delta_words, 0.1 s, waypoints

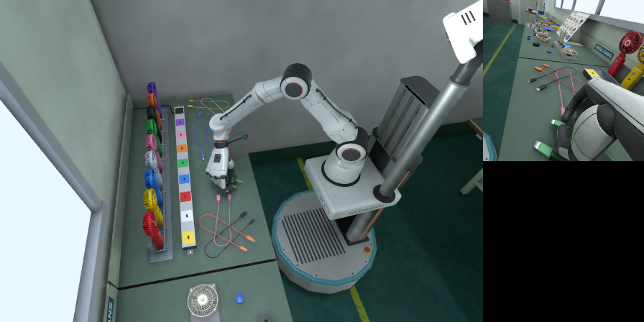R -56 1118 773, 30 94 -17, -37 -5 -93, 0, tips 25 53 154, 26 81 156, 9 62 97, -14 59 86, -30 57 78. Base. Camera 1137, -1 77 64, 100 1 0

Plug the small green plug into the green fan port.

R left 28 up 34 near 4 tipaway 1 ccw 4 tipleft 6t500501500i500499500m500500500r500500500l500500500
